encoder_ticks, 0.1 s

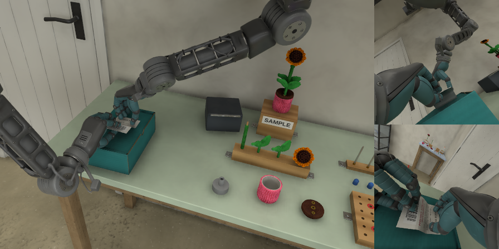R joints 16 20 -92 92 -22 -50 70, 236 78 874, 3 5 -100, 80 60 5, 29, tips 16 25 124, 21 69 125, 4 69 125, -13 70 122. L joints 4 31 -104 57 -121 -93 156, 173 122 895, 70 -58 -41, -32 26 -91, 5, tips 16 -34 124, 22 -55 127, 5 -54 125, -12 -53 121. Torso joints 629. Base. Camera -549 151 1452, 75 -26 -61, -29 -96 5
2235,2275,1001,3092,1793,1480,2847,29,16,25,124,21,69,125,4,69,125,-13,70,122,2098,2403,862,2694,667,992,3828,5,16,-34,124,22,-55,127,5,-54,125,-12,-53,121,629,0,0,2048

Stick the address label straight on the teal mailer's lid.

2227,2275,1002,3106,1781,1468,2847,29,18,25,124,21,69,125,4,70,126,-13,70,122,2095,2394,863,2676,668,986,3835,25,15,-22,124,22,-65,126,4,-63,125,-12,-63,122,629,0,0,2048
